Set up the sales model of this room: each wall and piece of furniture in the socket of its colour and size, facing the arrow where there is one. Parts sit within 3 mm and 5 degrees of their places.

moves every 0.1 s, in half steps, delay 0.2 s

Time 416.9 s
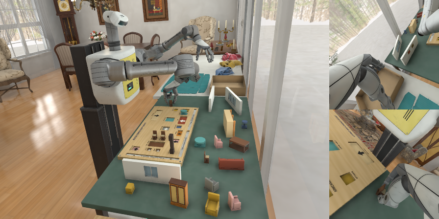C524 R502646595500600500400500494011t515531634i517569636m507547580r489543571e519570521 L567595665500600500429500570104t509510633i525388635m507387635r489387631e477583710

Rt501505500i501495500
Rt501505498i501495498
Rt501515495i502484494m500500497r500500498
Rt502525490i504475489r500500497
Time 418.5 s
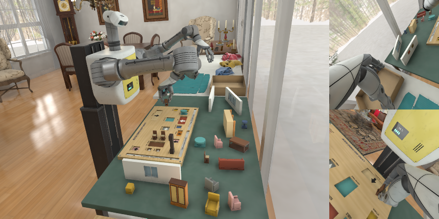C524 R492630552501600501400501505006t516535634i518565635m507549568r489546561e517554478 L567595665500600500429500570104t509510633i525388635m506387635r489387631e477583710

R467488364497508503500t502526490
R466486362497508503500t502526490
R469486363499510503500t502526490
R469486363499510503500t503526490e392480381
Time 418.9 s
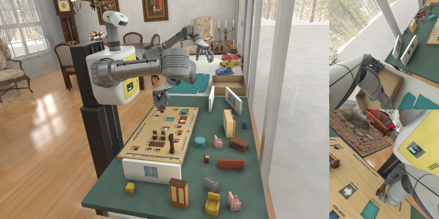C524 R487627527500600501401500511006t516535634i518565635m507549568r489546560e503550449 L567595665500600500429500570104t509510633i525388635m507387635r489387631e477583710

R467486364497510503500t503526490e382478393
R467488366497510503500t503526490e373482404
R468494367499508503500t503526490e366488417
R470512375498508501500t503526490
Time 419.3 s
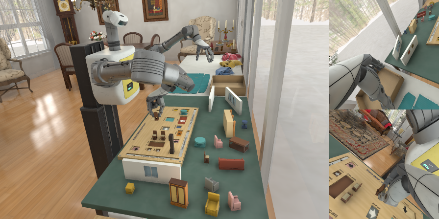C524 R480624498499600501402499518006t516535634i518565635m507549568r489546560e476546424 L567595665500600500429500570104t509510633i525388635m506387635r489387631e477583710

R473536383498508501500t503526490
R476556392497508503500t503526490
R478566406497506503500t503526490
R486560437t503526490
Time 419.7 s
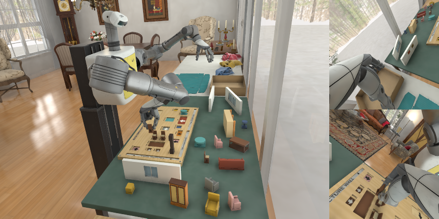C524 R474633472499600502403498525006t516535634i518565635m507549568r489546560e452548412 L567595665500600500429500570104t509510633i525388635m506387635r489387631e477583710

R492546469497500499500t503526490
R497526490t503526490
Rt503526490
Rt503526490
